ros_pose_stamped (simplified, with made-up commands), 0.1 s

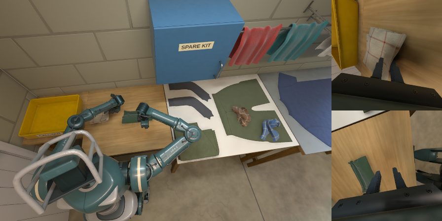R 361 -237 154, 0 0 -100, -100 -1 0, 33. L 543 79 29, -1 64 -77, 1 -77 -64, 20. Base. Camera -57 -311 1080, 48 -6 -87, -9 -100 2
right_pose: {position: {x: 0.3611, y: -0.2370, z: 0.1536}, orientation: {x: -0.709, y: 0.705, z: 0.000, w: 0.002}}
right_gripper: {position: 0.0333}
left_pose: {position: {x: 0.5434, y: 0.0790, z: 0.0289}, orientation: {x: -0.940, y: -0.005, z: 0.005, w: 0.342}}
left_gripper: {position: 0.0199}
base: {forward: 0.0000, left: 0.0000, turn_left: 0.000}

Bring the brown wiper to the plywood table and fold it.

right_pose: {position: {x: 0.3613, y: -0.2367, z: 0.1537}, orientation: {x: -0.709, y: 0.705, z: 0.000, w: 0.002}}
left_pose: {position: {x: 0.5436, y: 0.0759, z: 0.0306}, orientation: {x: -0.939, y: -0.005, z: 0.005, w: 0.343}}
base: {forward: 0.0000, left: 0.0002, turn_left: 0.000}
